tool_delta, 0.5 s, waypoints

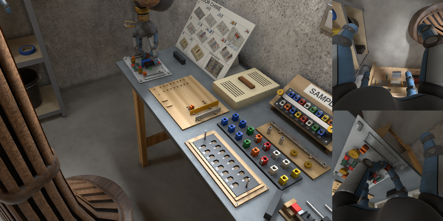R -100 763 1320, 7 99 -13, 91 -1 42, 9, tips 0 -15 178, 116 0 177, -2 14 178, -116 0 177. L -838 512 1307, 0 100 0, 98 0 -21, 195, tips 0 110 179, 110 0 179, 0 -110 179, -110 0 179. Base. Camera 788, 0 66 75, 100 0 0

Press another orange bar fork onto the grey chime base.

R500500500500500500502t500499499i501500500m500500500r501500500 L499500500500500500500 B500500500
